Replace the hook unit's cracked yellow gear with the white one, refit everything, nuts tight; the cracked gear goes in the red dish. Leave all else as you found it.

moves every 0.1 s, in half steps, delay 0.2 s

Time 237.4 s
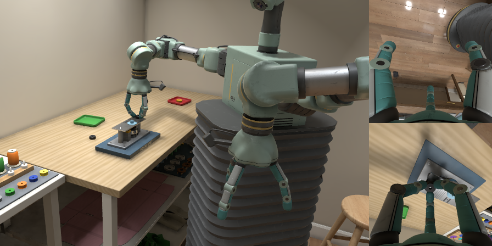C520 R462613565500600500459500409019t500483645i515508646m483508647e483556632 L538596398500600500471500596142t500582647i571459647m429459647e606524384

R502498500500374500500t500497500m498501500
R502498500498360500500m498501500
R502498502498356500500
R502498502500356500500t500499500i502502500m498502499
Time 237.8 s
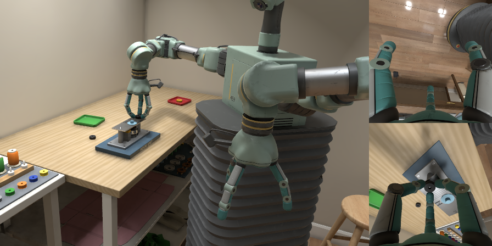C520 R462613565500600500506500400025t500479646i517509646m481510647e483554632 L538596398500600500471500596142t500582647i571459647m429459647e606524384

R502498502500354502500t500498501i503502501m499502500e500478498
R500496500500354502500
R502496500500354500500
R502498500500356500500t500499500i501501500
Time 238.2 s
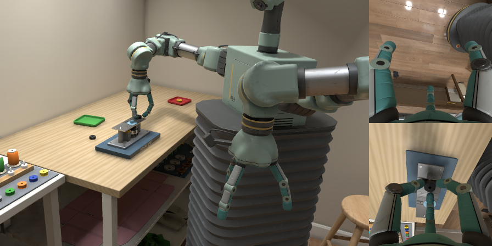C520 R462613565500600500578500438030t500477646i520511646m479511646e483552632 L538596398500600500471500596142t500582647i571459647m429459647e606524385

R502498502500356500500t500499500
R502498502500356500500
R502498502500354500500e500478498
R502498500500354500500
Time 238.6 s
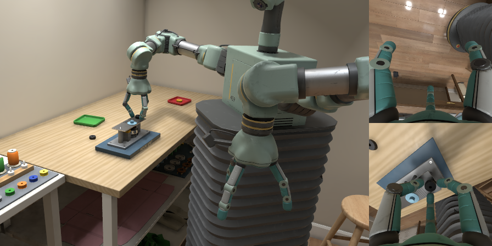C520 R462613565500600500599500516032t500476646i521512646m479512647e483549632 L538596398500600500471500596142t500582647i571459647m429459647e606524384

R502498502500354500500
R502498500500356500500
R502498502500356500500
R502498500500356500500
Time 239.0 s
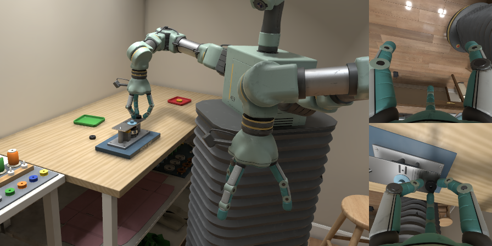C520 R462613565500600500554500584032t500476646i521512646m479512647e483546631 L538596398500600500471500596142t500582647i571459647m429459647e606524384

R502498502500354500500e499480494
R502496500500362500500t500504500i497498500m504498500
R502496500500394500500t500511500i490494500m511494500
R502498500500434500500t500511500
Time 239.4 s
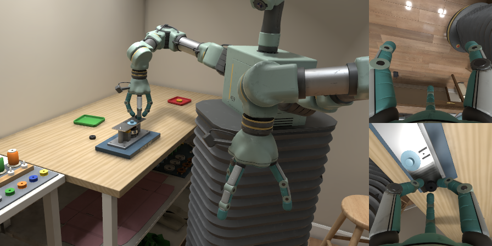C520 R462613565500600501473500596032t500476646i521512646m479512647e483543631 L538596398500600500471500596142t500582647i571459647m429459647e606524384

Rt500506500i495497500m505497500
Rt500501498i495497496m506497496
Rt500506495i489493492m513494491
R502500502500500500500t500510493i485490489m517492488
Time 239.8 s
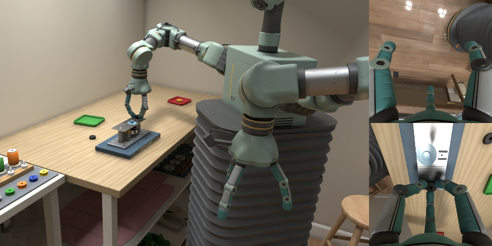C520 R462612565500600501439499579020t500483647i516510648m484508648e483541631 L538596398500600500471500596142t500582647i571459647m429459647e606523384

Ri485490491m516493490
Ri486491492m516494492
R502496500500524500500t500509496
R502496500500566500500
R502496500500604500500
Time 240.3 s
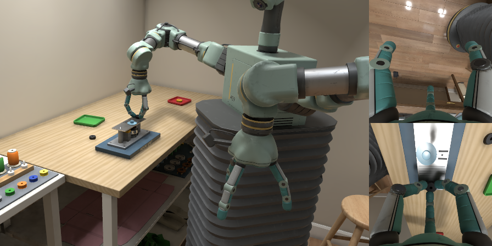C520 R462613565500600501438499579017t500484645i515509646m485507645e483541631 L538596398500600500471500596142t500582647i571459647m429459647e606524384

R500496500500628500500
R500498500500634500500e498512502
R500498500500636502500
R502498502500636502500
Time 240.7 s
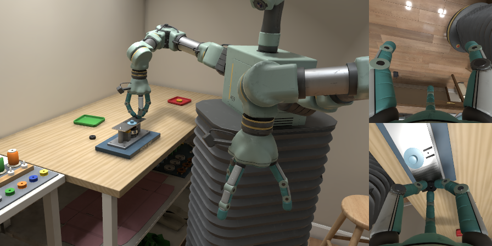C520 R462613565500600501481499598018t500484645i516508646m486508646e483543631 L538596398500600500471500596142t500582647i571459647m429459647e606524384

R502496502500636502500
R502498502500638500500
R502498502500638500500
R502498502500638500500i484493492m514494493e498512500
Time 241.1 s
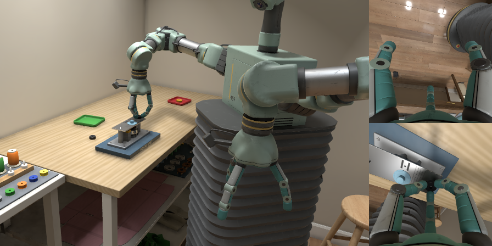C520 R462613565500600500556500583018t500483645i516508646m486508646e483546631 L538596398500600500471500596142t500582647i571459647m429459647e606524384

R504498503500636500500
R504496503500636500500
R504498503500636500500
R504498503500638500500
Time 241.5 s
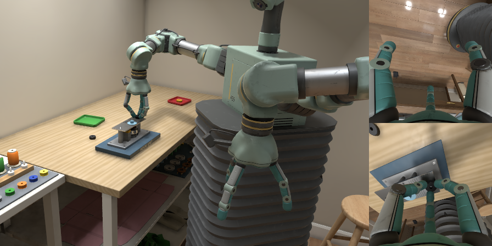C520 R461613565500600500598500518018t500483645i516508646m486508646e483548632 L538596398500600500471500596142t500582647i571459647m429459647e606524384

R504498501500638500500
R504498501500636500500e496512497
R506498501498636500500
R506498501498636500500
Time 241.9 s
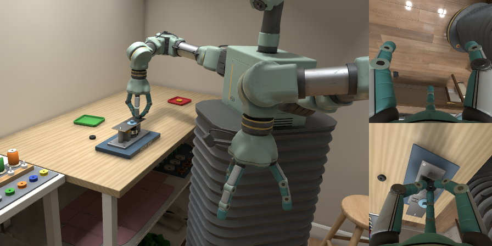C520 R461613565500600500582500442018t500483645i516508646m486507646e483551632 L538596398500600500471500596142t500582647i571459647m429459647e606524385

R506498501500636500500
R504498499500616500500
R504498499500576500500
R504498499500540500500t500505498i492497497m508497497
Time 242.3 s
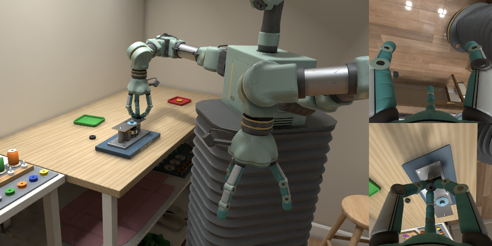C520 R461613565499600500517500401018t500483645i516508646m485507646e483554633 L538595398500600500471500596142t500582647i571459647m429459647e606523384

R504498499500518500500t500501500i499500500m500500501
R504498499500488498500t500498500i501501500m499501500
R504498499500442498500t500497500i502501500m498501500
R504498499500402498500t500496499i503502499m497502499e498482498
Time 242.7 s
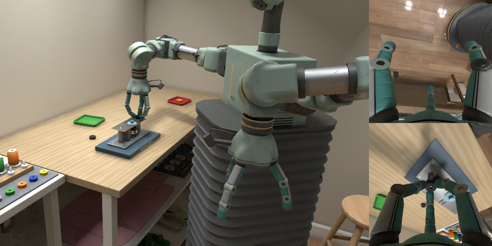C520 R461613565499600500481500402019t500483646i516508646m485508647e483555632 L538595398500600500471500596142t500582647i571459647m429459647e606523384

R502498500500380500500
R502498500498374500500i502501500
R502498500498372500500t500499501i502501501m498502500
R502498500500372500500t500498501i501501501m498502500
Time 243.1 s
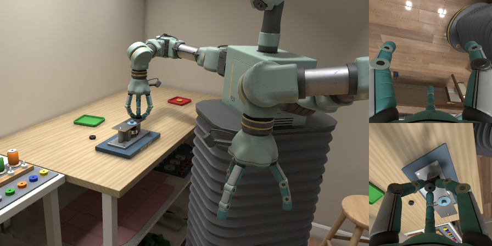C520 R462613565500600500524500403026t500479645i519510645m481509646e483553632 L538596398500600500471500596142t500582647i571459647m429459647e606524384

R502498502500372500500
R502496500500372500500i501501500
R502496502500372500500i501501500e500478498
R502498502500390500500t500507500i493497500m507497500
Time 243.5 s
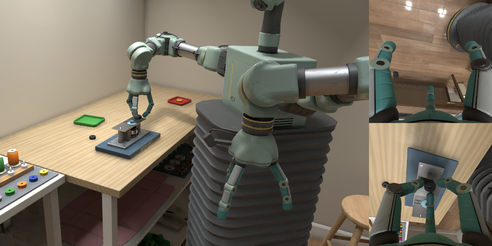C520 R462613565500600500583500444030t500477646i520511646m479511646e483551632 L538596398500600500471500596142t500582647i571459647m429459647e606524385

R500498502500422502500t500511500i490495500m510495500
R502498500500458500500t500511500i490495500m510495500
Rt500500499i499500499m500500499
R502498500500494500500t500503496i494495495m506496495
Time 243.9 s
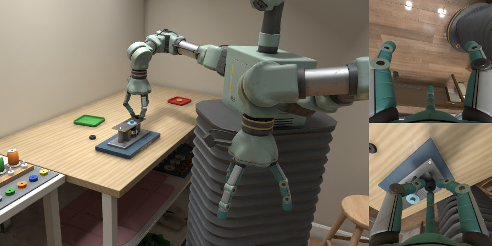C520 R462613565500600500600500506022t500481647i516509647m484510647e483548632 L538596398500600500471500596142t500582647i571459647m429459647e606524385

R502500500t500509494i488491491m512493492
Rt500511494i486490491m513492492
Ri487491492m512493493
R502496500498506500500i488491492
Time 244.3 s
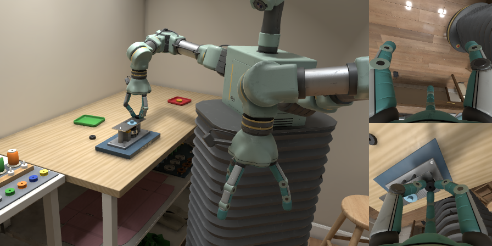C520 R462613565500600500599500514019t500482646i515509646m486508645e483548632 L538596398500600500471500596142t500582647i571459647m429459647e606524385

R502496500498536500500
R502496500500570500500m511493494
R502496502500596500500
R502496502500602500500
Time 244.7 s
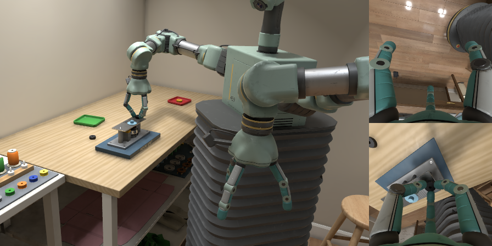C520 R462613565500600500600500504017t500482645i515508645m487509645e483548632 L538596398500600500471500596142t500582647i571459647m429459647e606524385

R502500502500590500500t500506497i492495496m503494497
R500502502500574500500t500502499i493498497m505495497
R500502502500562500500t500503499i492497497
R500502502500556500500t500504499i491497496m507494496
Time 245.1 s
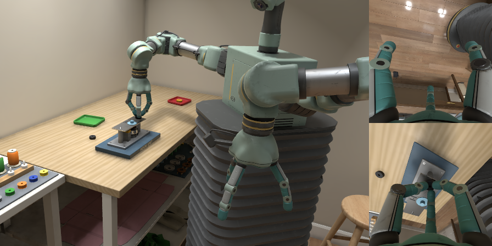C520 R462612565500600500587500452011t500486643i513505644m489508644e483550632 L538596398500600500471500596142t500582647i571459647m429459647e606524385

R502504502500554500500t500505498i489497495m507494495
R502504502500554500500t500505498i488496494m508493495
R502504502500554500500e498500498
R502504502500554498500
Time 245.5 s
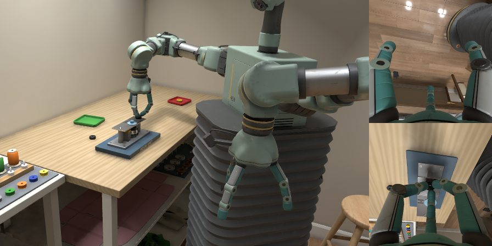C520 R462612565500600500567500426011t500487643i514504644m490508644e483552632 L538596398500600500471500596142t500582647i571459647m429459647e606524384

R502504502500554498500
R501504504500552498500
R501504504500538500500
hold
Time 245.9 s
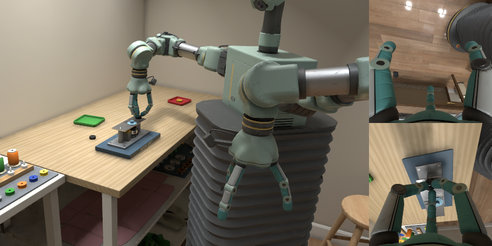C520 R462612565500600500541500409011t500487643i514503644m491510644e483552632 L538596398500600500471500596142t500582647i571459647m429459647e606524384

hold
hold
hold
R501500504t500504498i491498495m506493495
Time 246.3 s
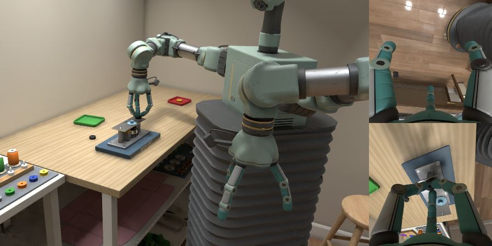C520 R462612565500600500529500404011t500487643i514503644m491511644e483553632 L538596398500600500471500596142t500582647i571459647m429459647e606524385

R501492504t500497501i498502499m499497499
R501474504t500490503i506507502m490502502
R500454502500498500500i508508503m490502503
R496444501500492500500t500489502i511509503m487504503
R486446498500484500500t500494501i507506502
R454460493500472500500m495501501
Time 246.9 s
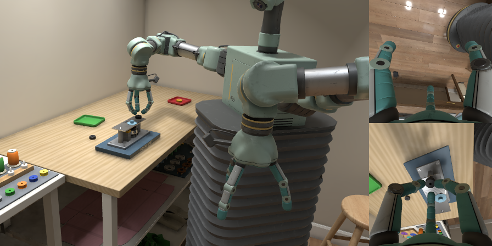C520 R461608565500600500529500404026t500478646i518509645m483512646e483551632 L538596398500600500471500596142t500582647i571459647m429459647e606524385

R421472488500460500500i501501500
R387484486500454500500
R369492483500450500500
R361500484500450500500
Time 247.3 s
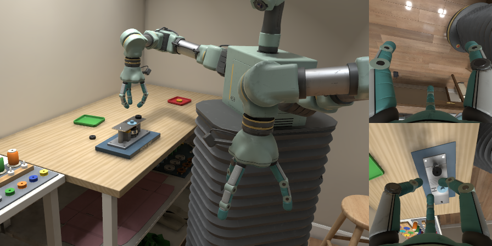C520 R453601564500600500545500411038t500473647i523513647m476513647e481547630 L538596398500600500471500596142t500582647i571459647m429459647e606524385

R365510484500450502500
R379540484500450502500
R399574487500448502500
R428608492500448502500
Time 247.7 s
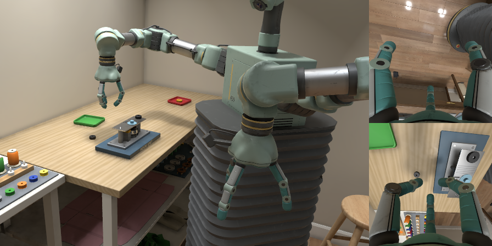C520 R430602561501600500568499427038t500473647i523513646m476513647e473545619 L538596398500600500471500596142t500582647i571459647m429459647e606524385

R454624495500448502500
R476618499500450502500
R490598501500446502500
R498562502500426502500
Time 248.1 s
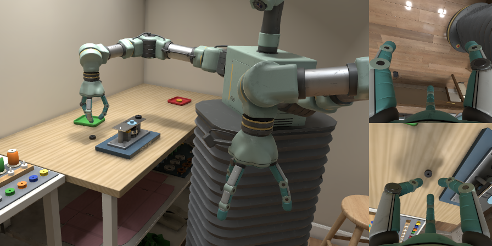C520 R418619559501600500587499450038t500473647i523513646m476513647e467551609 L538596398500600500471500596142t500582647i571459647m429459647e606524385

R502530502500402502500
R502508502500382502500
R502498500500376502500
R502498500500372500500
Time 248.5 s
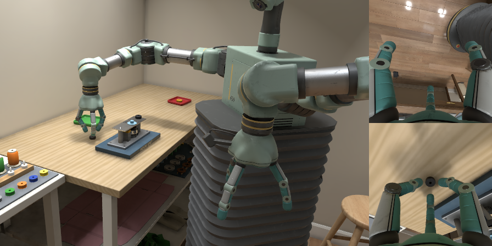C520 R417630559501600500600499493038t500473647i523513646m476513647e466557607 L538596398500600500471500596142t500582647i571459647m429459647e606524385

R502496500500372500500
R502496502500372500500
R502496502498372500500
R504498503500374500500
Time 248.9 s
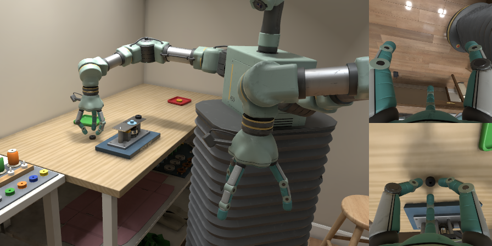C520 R417630559500600500579500562038t500473647i523513646m476513647e466555607 L538596398500600500471500596142t500582647i571459647m429459647e606524385

R502498500500372500500
R502498500500372500500
R502498500500372500500
R502498502500374500500
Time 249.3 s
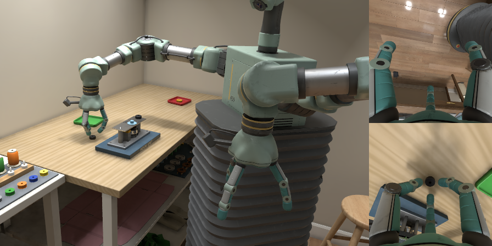C520 R417630559500600500517500599038t500473647i523513646m476513647e466553607 L538596398500600500471500596142t500582647i571459647m429459647e606524385

R502496502500374500500
R502498502500372498500
R502498500500378500500
R502498502500412500500
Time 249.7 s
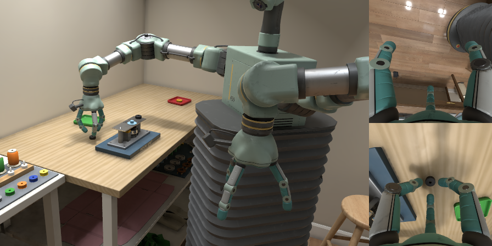C520 R417630559500600500446500584038t500473647i523513646m476513647e466551606 L538596398500600500471500596142t500582647i571459647m429459647e606524385

hold
hold
hold
hold
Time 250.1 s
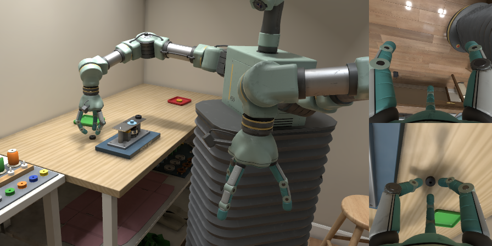C520 R417630559500600500414500550038t500473647i523513646m476513647e466550606 L538596398500600500471500596142t500582647i571459647m429459647e606524385

hold
hold
R502500502
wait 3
R500512500
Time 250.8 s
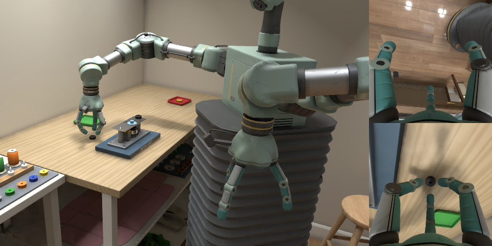C520 R417630559500600500414500550038t500473647i523513646m476513647e466550606 L538596398500600500471500596142t500582647i571459647m429459647e606524385

R502524500500502500500
R502532500
R502528500t500504500i497498500m505498499
Rt500512500i490494500m512494499
R502506500500498500500t500512500m511494500
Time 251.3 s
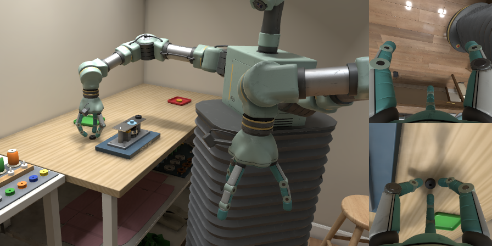C520 R417633559500600500414500551038t500473647i523513646m476513647e465552605 L538596398500600500471500596142t500582647i571459647m429459647e606524385

Rt500512500i490494500m510494500
Rt500502498i497498498m503498498
R502500502t500507495i491495494m509494493
Rt500511493i485491490m515491490
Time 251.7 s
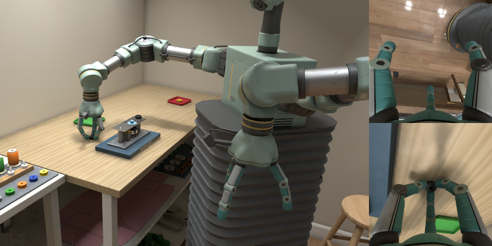C520 R417635559500600501414500550020t500483648i517510648m484509648e465553605 L538596398500600500471500596142t500582647i571459647m429459647e606524385

Rt500513494i485491491m515491491
Rt500512494
R502486500500498500500
R502468500500494500500
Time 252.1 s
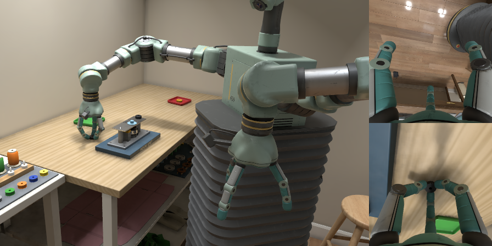C520 R417636559500600501414500550018t500483646i515509646m486509646e465554605 L538596398500600500471500596142t500582647i571459647m429459647e606524385

R507440497500486500500
R515412492500474500500
R531396480500464500500
R551392467500458500500
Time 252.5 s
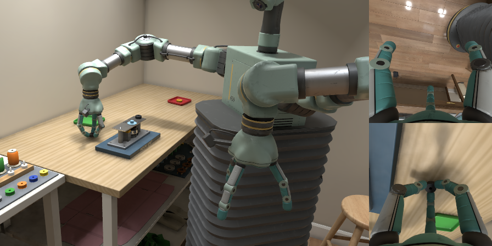C520 R417632558500600501412500547018t500483646i515509646m486509646e465551605 L538596398500600500471500596142t500582647i571459647m429459647e606524385

R572406452500456500500e514432502
R588424440500456500500e510444497
R599446432500456500500e506454489
R605462428500456498500e500470484
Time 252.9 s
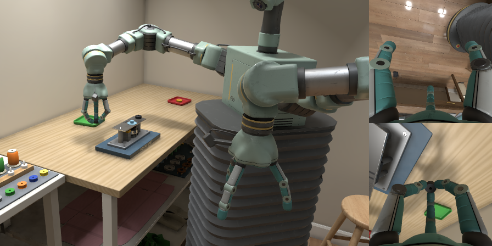C520 R424615554500600501404500527018t500483646i515509646m486509646e467540607 L538596398500600500471500596142t500582647i571459647m429459647e606524385

R601476432500456498500e495480477
R587486442498456498500e494486475
R565500457498456498500
R540514475498456500500
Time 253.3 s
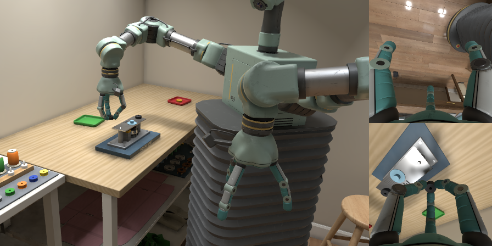C520 R440607542499600501400499501018t500483646i515509646m486509646e468534605 L538596398500600500471500596142t500582647i571459647m429459647e606524385

R520518489500464500500m513490492
R508514499500478500500
R502506502
hold
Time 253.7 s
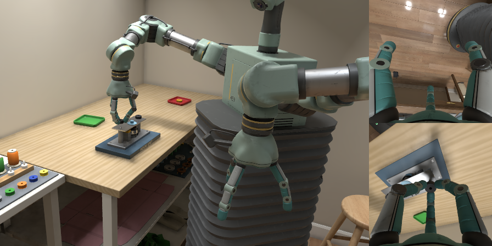C520 R449609536499600500403499476018t500483646i515509646m486509646e467533602 L538596398500600500471500596142t500582647i571459647m429459647e606524385

hold
hold
R502500500500492500500i487491493
R502502500500484500500
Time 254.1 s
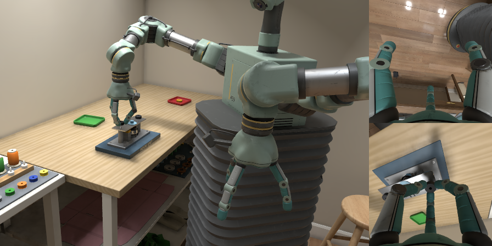C520 R449610536500600500404500473018t500483646i515509646m485508646e467534602 L538596398500600500471500596142t500582647i571459647m429459647e606524385

R502508500
R502514502
R502512502
hold
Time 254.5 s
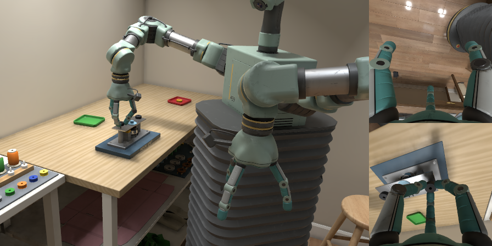C520 R449611536500600500406500466018t500483646i515509646m485508646e467534601 L538596398500600500471500596142t500582647i571459647m429459647e606524385

hold
hold
R502500502498544500500
R502498502498590500500
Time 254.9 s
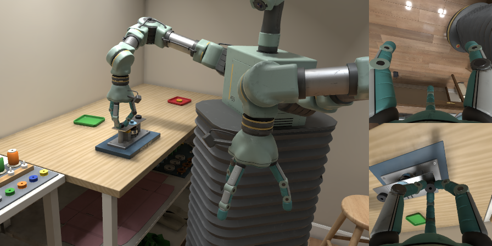C520 R449612536500600501406500466018t500483646i515509646m485508646e467535601 L538596398500600500471500596142t500582647i571459647m429459647e606524385

R502498502500628500500
R502496500500640500500i488490492
R502496500500642500500
R502496500500644502500
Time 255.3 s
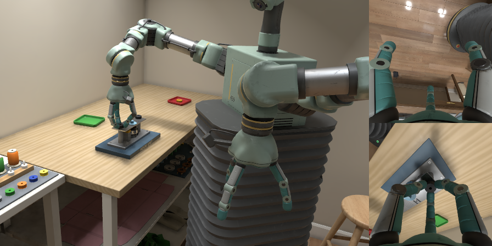C520 R449613536500600500401500514018t500483646i515509646m486509646e466536602 L538596398500600500471500596142t500582647i571459647m429459647e606524385

R502496500500644500500
R502496500500644500500
R502496500500642500500
R502496500500642502500
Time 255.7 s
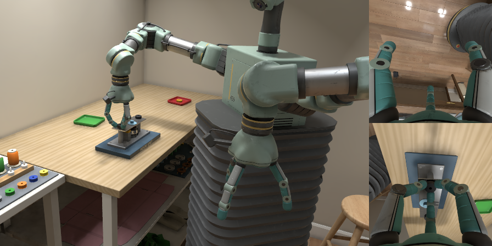C520 R449613536500600501444500583018t500483646i516508646m486509646e466540603 L538596398500600500471500596142t500582647i571459647m429459647e606524385

R502496500500642502500
R500496500500644502500
R500496502500644500500
R500496502500644500500i486491493m512489492
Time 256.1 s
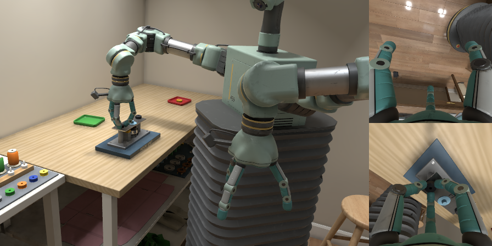C520 R449613536500600500522500598018t500483646i516508646m486509646e465544604 L538596398500600500471500596142t500582647i571459647m429459647e606524385

R500496502500644500500
R500496502500644500500
R502496502500642500500
R502496502500642500500
